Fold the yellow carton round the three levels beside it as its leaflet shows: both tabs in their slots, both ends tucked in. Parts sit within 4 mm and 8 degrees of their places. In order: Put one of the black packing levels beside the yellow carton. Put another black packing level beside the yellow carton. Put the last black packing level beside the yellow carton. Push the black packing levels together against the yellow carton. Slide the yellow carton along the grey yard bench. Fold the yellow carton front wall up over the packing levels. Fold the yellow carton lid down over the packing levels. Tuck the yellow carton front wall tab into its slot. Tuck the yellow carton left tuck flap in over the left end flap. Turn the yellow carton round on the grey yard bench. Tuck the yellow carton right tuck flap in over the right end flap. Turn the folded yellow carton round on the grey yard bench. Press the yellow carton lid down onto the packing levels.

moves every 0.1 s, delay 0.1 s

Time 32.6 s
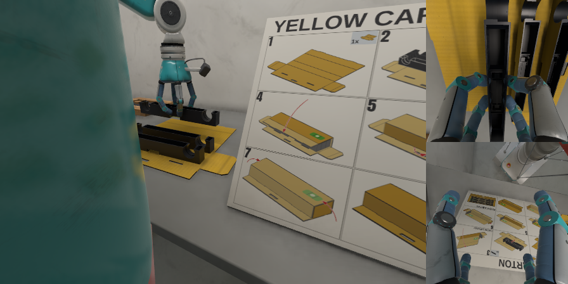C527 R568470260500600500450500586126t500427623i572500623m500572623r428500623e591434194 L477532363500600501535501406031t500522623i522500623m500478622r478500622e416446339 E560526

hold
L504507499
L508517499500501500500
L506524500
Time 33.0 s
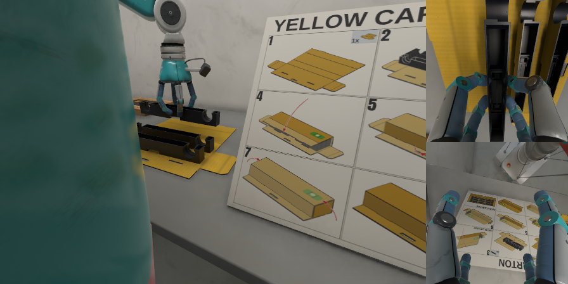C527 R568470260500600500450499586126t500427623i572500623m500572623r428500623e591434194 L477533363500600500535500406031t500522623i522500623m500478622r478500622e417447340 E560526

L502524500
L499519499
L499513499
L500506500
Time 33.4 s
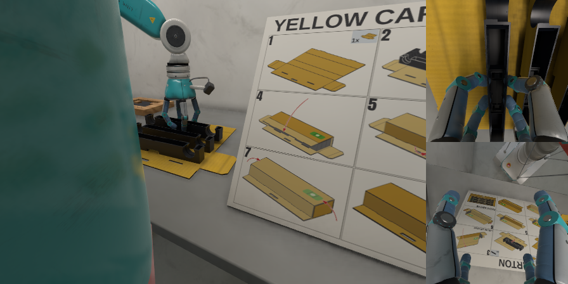C527 R568470260500600500450499586126t500427623i572500623m500572623r428500623e591434193 L479544363500600500534500406031t500522623i522500623m500478622r478500622e421451344 E560526

L500501500
hold
Li475501486m501522489r522501489
Lt500487494i480501491m501517493r517501493
Lt500495498i493500498m500506498r506500498
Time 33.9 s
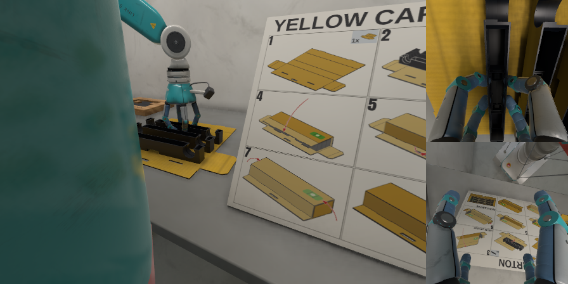C527 R568470260500600500450499586126t500427623i572500623m500572623r428500623e591434193 L479546363500600500534500406031t500522623i522500623m500478622r478500622e421452345 E560526

Lt500501500i501500500m500499500r499500500
Lt500502500i502500500m500498500r498500500
Lt500503500i503500500m500497500r497500500
Lt500504500i504500500m500496500r496500500
Lt500512500i513500499m500487500r487500500
Li512500499m500489500
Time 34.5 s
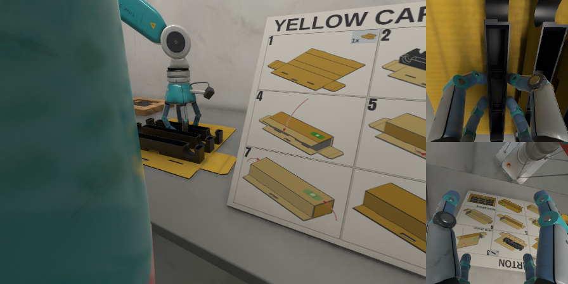C527 R568470260500600500450499586126t500427623i572500623m500572623r428500623e591434194 L479546363500600500534500406041t500528623i527500624m500473623r473500623e421451345 E560526

Lt500507500i508500500m500493500r493500500
Li503500500
hold
hold
L499497500
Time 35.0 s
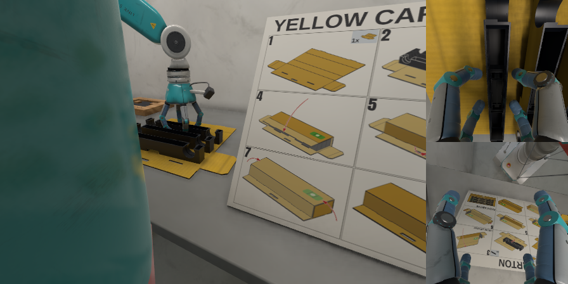C527 R568470260500600500450499586126t500427623i572500623m500572623r428500623e591434194 L479546363500600500534500406059t500537623i537500623m500464623r464500623e421452345 E560526

L499487500
L500474500
L500460499
L500451500
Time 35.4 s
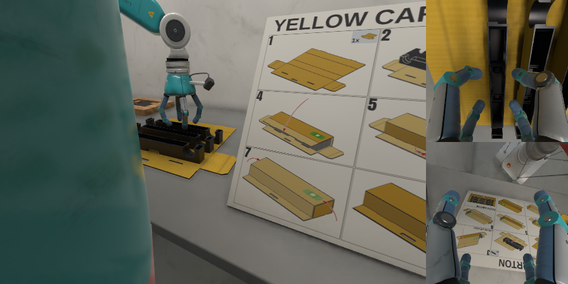C527 R568470260500600500450499586126t500427623i572500623m500572623r428500623e591434193 L479538363500600500534500406059t500537623i537500623m500464623r464500623e420450343 E560526

L499449500
L499452500
L500461500
L500473500
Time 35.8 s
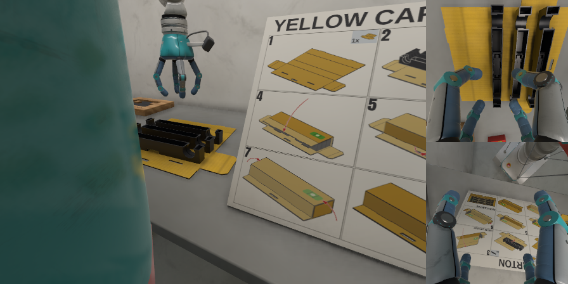C527 R568470260500600500450499586126t500427623i572500623m500572623r428500623e591434194 L479517363500600500534500406059t500537623i537500623m500464623r464500623e414445337 E560526

L500485500
hold
hold
hold
hold
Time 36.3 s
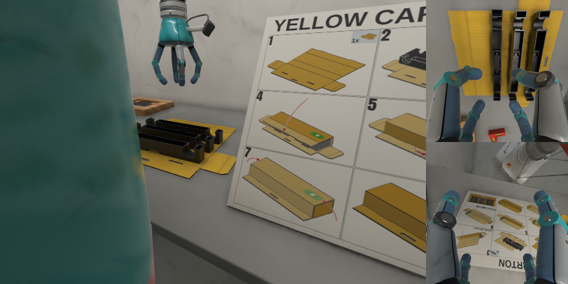C527 R568470260500600500450499586126t500427623i572500623m500572623r428500623e591434194 L479512363500600500534500406059t500537623i537500623m500464623r464500623e413444336 E560526

hold
L499500500
hold
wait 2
B498500499
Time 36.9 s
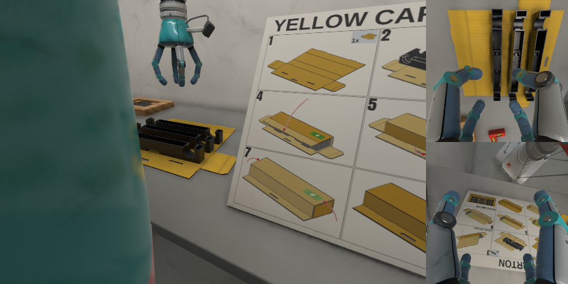C527 R568470260500600500450499586126t500427623i572500623m500572623r428500623e591434194 L479512363500600500534500406059t500537623i537500623m500464623r464500623e413444336 E560526

B493500494
B486500487
B478500479
B471500472
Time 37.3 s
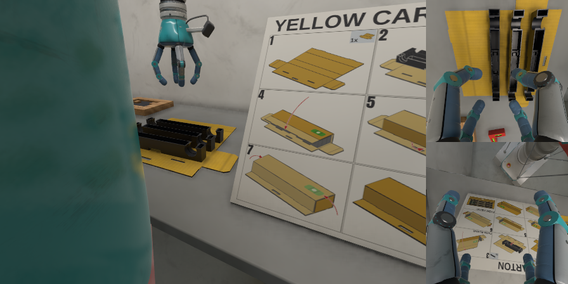C527 R568470260499600500450500586126t500427623i572500623m500572623r428500623e592434194 L479513363500600500534500406059t500537623i537500623m500464623r464500623e413444335 E560526

L499498499 B464500464
B457499457
R499498498 B451499450
R498498498 L499498499 B446499441
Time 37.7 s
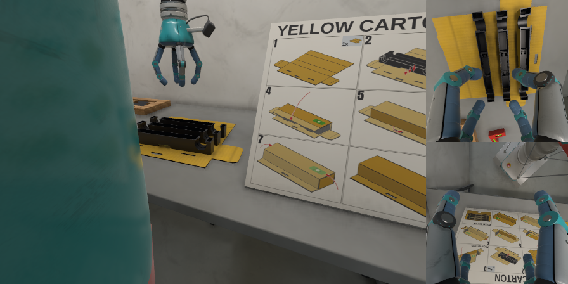C527 R568470260499600500450499586126t500427623i572500623m500572623r428500623e593434196 L479512363500600500534500406059t500537623i537500623m500464623r464500623e414444336 E560526

B440499433
B437499426
B434500419
L501500500 B430501411
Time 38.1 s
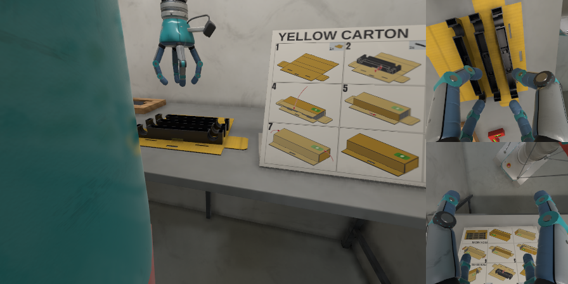C527 R568470260500600500450499586126t500427623i572500623m500572623r428500623e595434197 L480512363500600500534500406059t500537623i537500623m500464623r464500623e414444336 E560526

R499498499 B428501410
B428501410
R500499500 B426501408
B427501410
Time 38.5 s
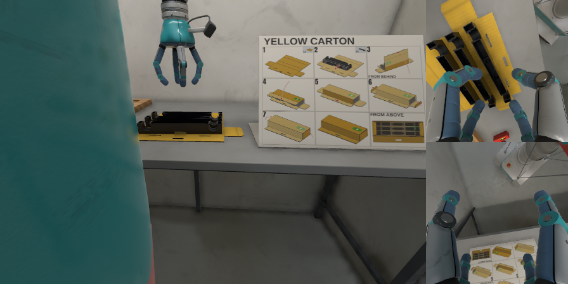C527 R568470260500600500450499586126t500427623i572500623m500572623r428500623e595434197 L480512363500600500534500406059t500537623i537500623m500464623r464500623e415444337 E560526

B429501410
B431500412
B434500416
B437500418
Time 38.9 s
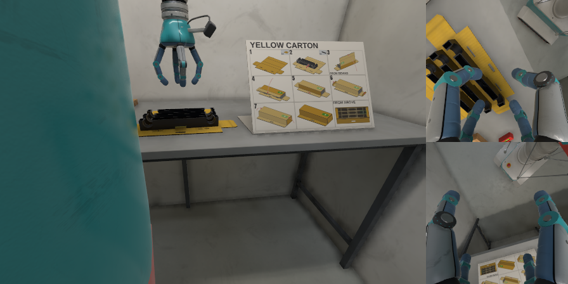C527 R568470260499600500450499586126t500427623i572500623m500572623r428500623e595434197 L480512363500600500534500406059t500537623i537500623m500464623r464500623e414444336 E560526

B443498425
B448498429
B455498433
L500499501 B462497440
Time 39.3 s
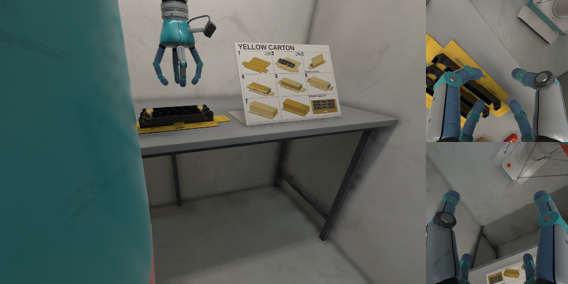C527 R568470260500600501450499586126t500427623i572500623m500572623r428500623e594434196 L480512363500600500534500406059t500537623i537500623m500464623r464500623e414444336 E560526

B469497448
B477496454
L500499500 B485495463
R501500501 L500499500
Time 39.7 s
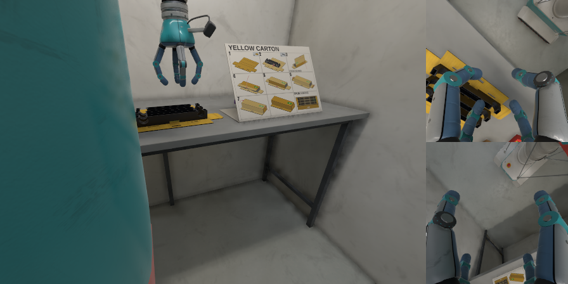C527 R568470260500600501450499586126t500427623i572500623m500572623r428500623e593434195 L480512363500600500534500406059t500537623i537500623m500464623r464500623e414444336 E560526

B498495487
R499499502 L499499500 B501494501
B503494512
B506494523
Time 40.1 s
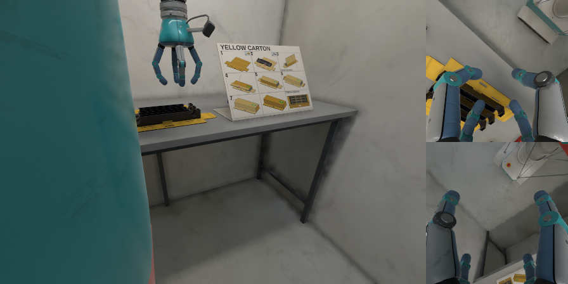C527 R567470260500600500450499586126t500427623i572500623m500572623r428500623e591434193 L479512363500600500534500406059t500537623i537500623m500464623r464500623e413444336 E560526

L499499500 B508494534
B510495543
B511496547
L500499500 B513497553
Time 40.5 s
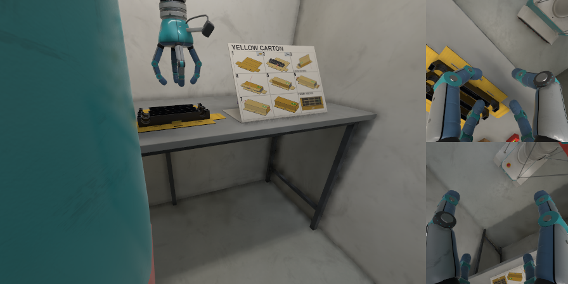C527 R567470260500600500450499586126t500427623i572500623m500572623r428500623e591434192 L479512363500600500534500406059t500537623i537500623m500464623r464500623e414444336 E560526

B515499559
R500499501 L499500500 B517500564
B519502568
B520504570
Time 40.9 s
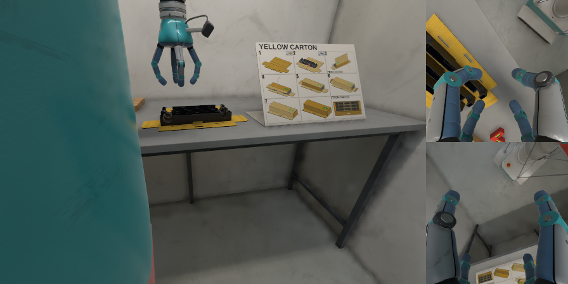C527 R567470261500600500450499586126t500427623i572500623m500572623r428500623e590434191 L479512363500600500534500406059t500537623i537500623m500464623r464500623e415444337 E560526

R499499500 B522506573
B523508571
B524510566
B525513559
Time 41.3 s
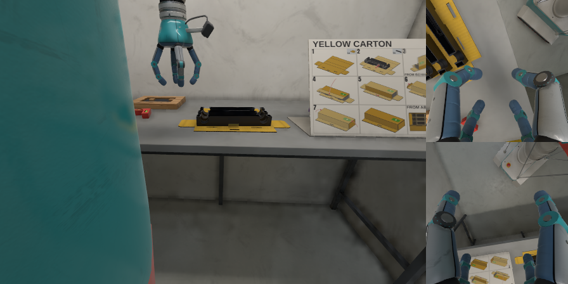C527 R567470261500600500450499586126t500427623i572500623m500572623r428500623e589434190 L479513363500600500534500406059t500537623i537500623m500464623r464500623e416444338 E560526

B526515557
B526516562
B528518563
B528521562
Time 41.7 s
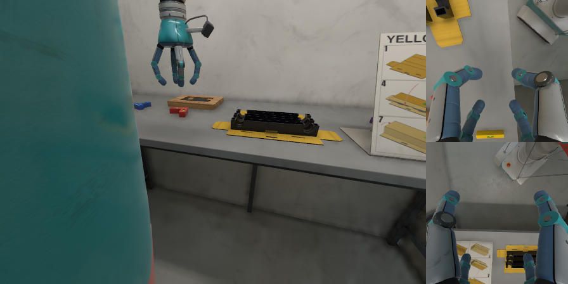C527 R567470261500600500450499586126t500427623i572500623m500572623r428500623e589434190 L479513363500600500534500406059t500537623i537500623m500464623r464500623e415444337 E560526

B529523565
B529524567
B529527566
B529529565
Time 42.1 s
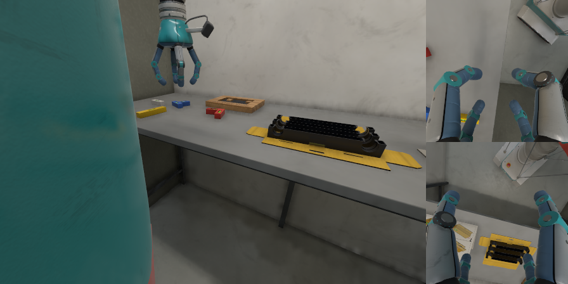C527 R567470261500600500450499586126t500427623i572500623m500572623r428500623e589434190 L479512363500600500534500406059t500537623i537500623m500464623r464500623e415444337 E560526

B528531564
L499498500 B527533563
B526535560
B525538557
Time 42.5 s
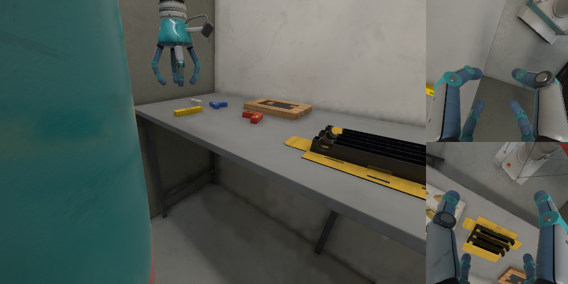C527 R567470261500600500450499586126t500427623i572500623m500572623r428500623e589434190 L478512363500600500534500406059t500537623i537500623m500464623r464500623e415444337 E560526

R500499501 L500500501 B523539555
B522542553
B521544548
B519546544
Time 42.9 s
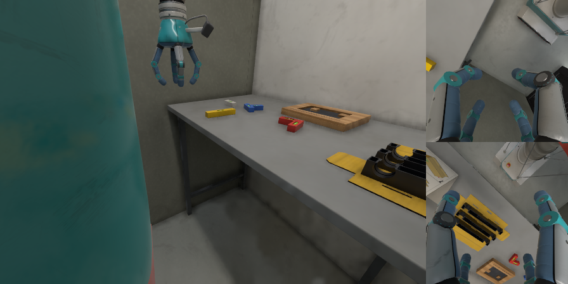C527 R567470261500600500450499586126t500427623i572500623m500572623r428500623e589434191 L478512363500600500534500406059t500537623i537500623m500464623r464500623e415444337 E560526

B517547541
B516549536
B516551530
B515552526
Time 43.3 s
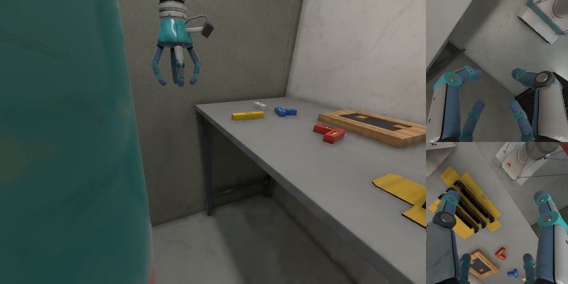C527 R567470261500600500450499586126t500427623i572500623m500572623r428500623e590434192 L478512363500600500534500406059t500537623i537500623m500464623r464500623e415444337 E560526

L501499500 B515553521
B515555515
B515555509
B514556504
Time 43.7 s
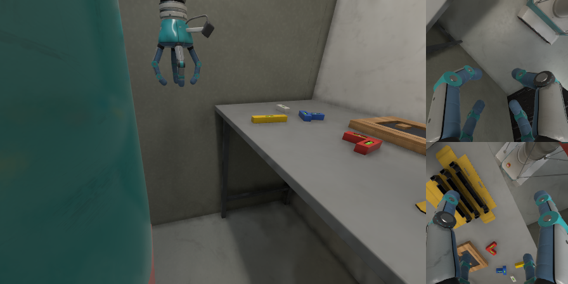C527 R567470261500600500450500586126t500427623i572500623m500572623r428500623e590434193 L479513363500600500534500406059t500537623i537500623m500464623r464500623e414444336 E560526

B512557499
B510558493
B508558486
hold
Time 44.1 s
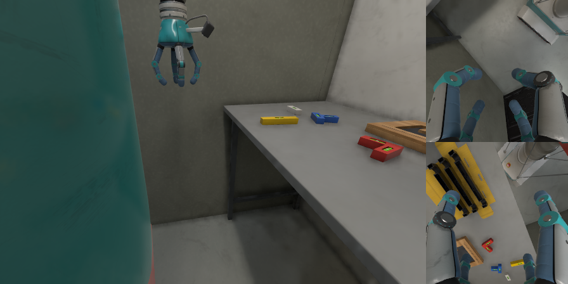C527 R567470261500600500450500586126t500427623i572500623m500572623r428500623e591434194 L479513363500600500534500406059t500537623i537500623m500464623r464500623e413444335 E560526

hold
L501498500
L499499501
hold
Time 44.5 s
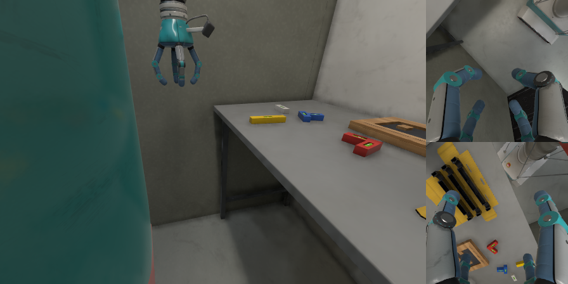C527 R567470261499600500450499586126t500427623i572500623m500572623r428500623e591434193 L479512363500600500534500406059t500537623i537500623m500464623r464500623e414444336 E560526

hold
hold
hold
hold
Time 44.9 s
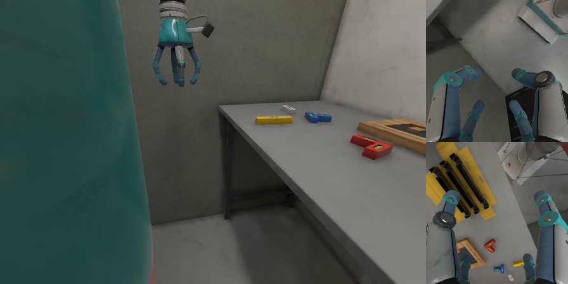C527 R567470261500600500450499586126t500427623i572500623m500572623r428500623e591434194 L479513363500600500534500406059t500537623i537500623m500464623r464500623e413444336 E560526

B500500500 E498501
E485502
R495499500 L495498499 E461505
R501497498 L503499500 E430509
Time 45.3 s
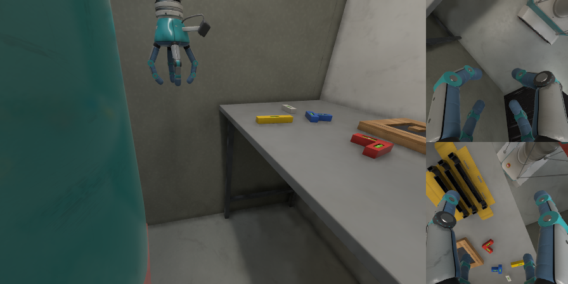C527 R566470263500600500447500585126t500427623i572500623m500572623r428500623e593434198 L474512363500600500537500407059t500537623i537500623m500464623r464500623e410444333 E558526

E398514
E372517
R496498498 L495498498 E354520
R496498499 L496498497 E345521
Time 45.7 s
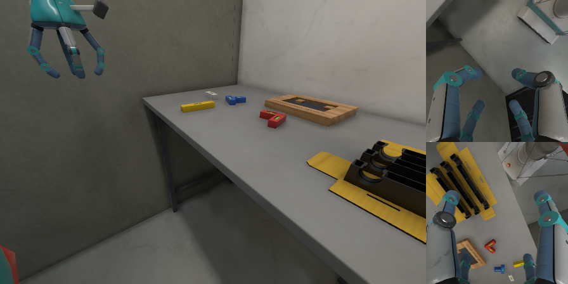C530 R544468287499600500416499554126t500427623i572500623m500572623r428500623e595432238 L419511338500600500573500432059t500537623i537500623m500464623r464500623e373442284 E533529

L499499499 E346520
E356519
L499499498 E376516
E404513
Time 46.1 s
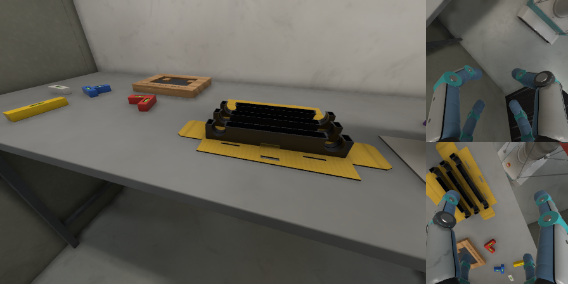C535 R496466301500600500400500491126t500427623i572500623m500572623r428500623e567430293 L366509264500600500600500491059t500537623i537500623m500464623r464500623e363440193 E495534

E438508
hold
hold
hold
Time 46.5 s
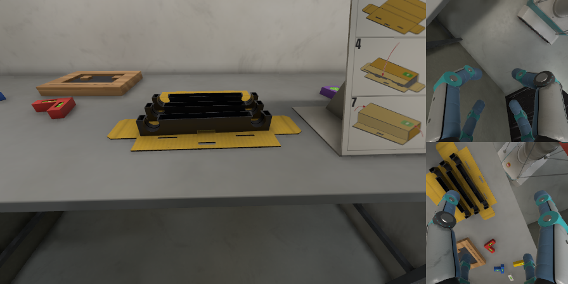C537 R476465297500600500406499465126t500427623i572500623m500572623r428500623e546429309 L360508226500600500598500518059t500537623i537500623m500464623r464500623e377439157 E479536

hold
hold
hold
hold
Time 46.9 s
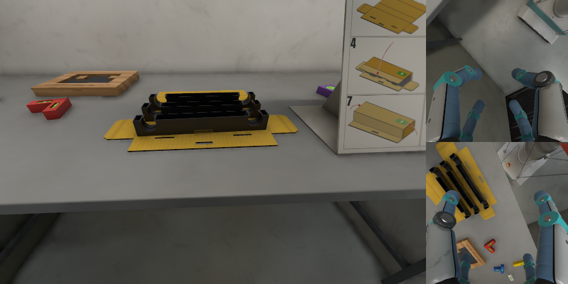C537 R476465296500600500407499464126t500427623i572500623m500572623r428500623e546429309 L360508225500600500598500519059t500537623i537500623m500464623r464500623e377439157 E479536

hold
R498500501500500501500
R495501503501501503500
R493503506502501505500
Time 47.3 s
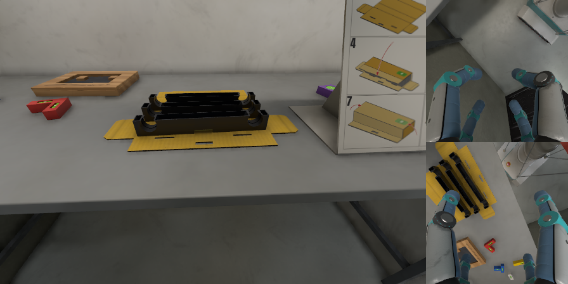C537 R475466297498600500407498464126t500427623i572500623m500572623r428500623e546430309 L360508225500600500598500519059t500537623i537500623m500464623r464500623e377439157 E479536

R490505508502501506500
R487506511502502508500
R484507514503502510500e504504503
R482508518504502512500
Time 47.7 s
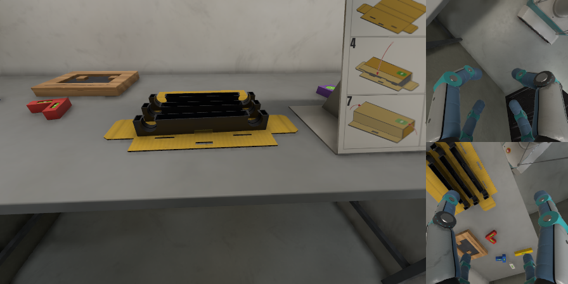C537 R470468301488599503406490466126t500427623i572500623m500572623r428500623e546432310 L360508225500600500598500519059t500537623i537500623m500464623r464500623e377439157 E479536

R480508520505502514500 L501498499
R478507522506501515500
R476506524507501516500e505509506
R475506526508500517500e506509506
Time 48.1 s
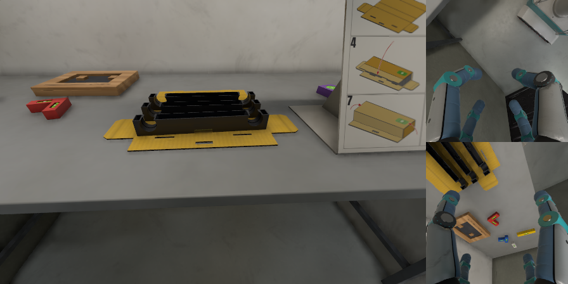C537 R460472311468594511410473467126t500427623i572500623m500572623r428500623e548435313 L361508225500600500598500519059t500537623i537500623m500464623r464500623e378439156 E479536

R475505527509499519500e508512507
R476504528510498520500e508513507
R477501527511496520500e509514507
R478499525512495520500e508515507
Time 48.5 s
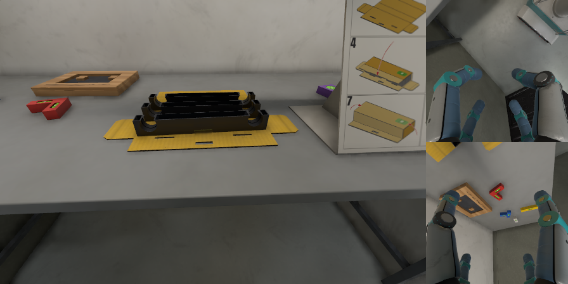C537 R448474323443579522421454460126t500427623i572500623m500572623r428500623e550440315 L361508225500600500598500519059t500537623i537500623m500464623r464500623e378439156 E479536

R480498523513493521500e509515507
R482497519513491521500e510516507
R485497513514489520500e510518507
R488498506515486520500e510520507
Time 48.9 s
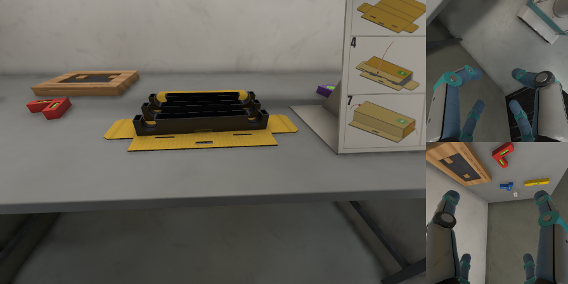C537 R439473333419553526443441443126t500427623i572500623m500572623r428500623e554446318 L361508225500600500598500519059t500537623i537500623m500464623r464500623e378439156 E479536

R491498500515484519500e512519506
R496500493515482518500e512518505
R499501486515480517500e510521505
R502500482517479516500e509519503
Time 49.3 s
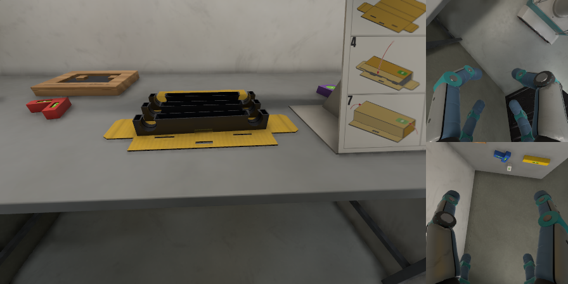C537 R435472332404524512476446419126t500427623i572500623m500572623r428500623e559454321 L361507225500600500598500519059t500537623i537500623m500464623r464500623e378439156 E479536

R504495481520478516500e506515503 Le500499499
R505494482522477513500e502512502 Le500500499
R504492487524479511500e497507501 Le500500499
R505496488526480507500e494504500 Le500500499
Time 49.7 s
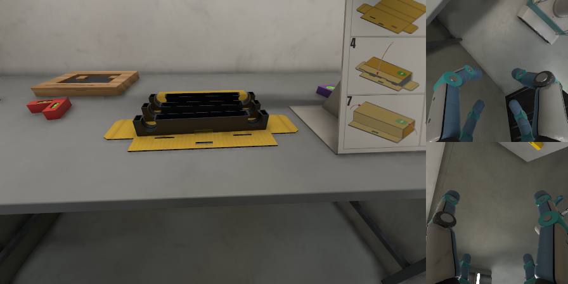C537 R437470324401503484515472405126t500427623i572500623m500572623r428500623e561461322 L361508225500600500598500519059t500537623i537500623m500464623r464500623e378439156 E479536

R506502491526481503500e493502499 Le500500500
R508510494525481499500e492502499 Le500500500
R511518498524483495500e491502499
R514524503524484491500e493501499 Le500500499
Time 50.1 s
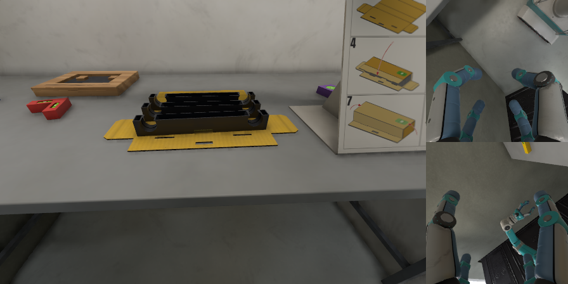C537 R440473320409511459542509410126t500427623i572500623m500572623r428500623e558462322 L361508225500600500598500519059t500537623i537500623m500464623r464500623e378439156 E479536

R517529507523485487500e492500498
R520533512521487484500e493500498
R524535517520489482500e494500498
R527535521519491481500e494501499
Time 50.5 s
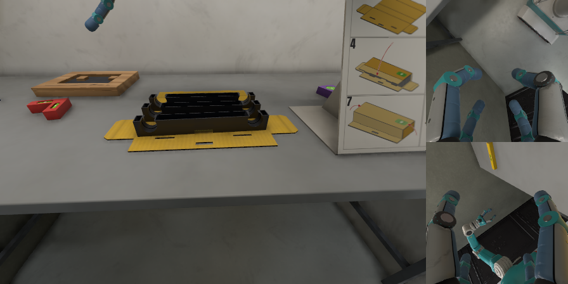C537 R448488325425544451563526427126t500427623i572500623m500572623r428500623e555462321 L361508225500600500598500519059t500537623i537500623m500464623r464500623e377439156 E479536

R529531525517493480500e494499498
R531529527515495478500e493501498
R533524528514497478500e493499499 Le500503500
R534521527512499479500e494500499 Le499502500
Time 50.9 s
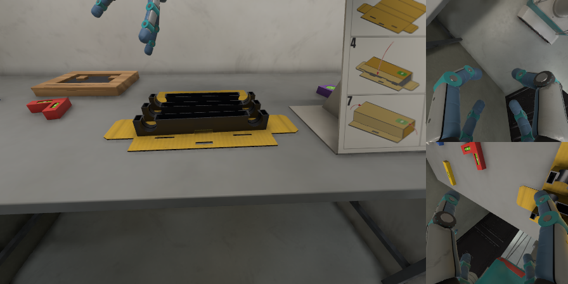C537 R461503336448575459577521440126t500427623i572500623m500572623r428500623e552462321 L361507225500600500598500519059t500537623i537500623m500464623r464500623e378439156 E479536

R534515526511500479500e494500499
R533514524510501480500e494501499 Le500497501
R531510523508502482500e494499499
R530506520507502483500e494498499
